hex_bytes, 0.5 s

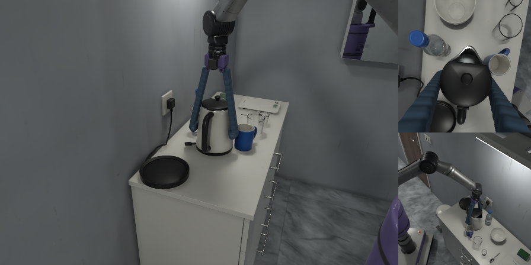R 67 537 1028, 0 100 -1, 93 0 -37, 140. Camera 630, 1 47 88, 100 -2 0

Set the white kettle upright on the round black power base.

7DC7F869E7F97FF70B67D
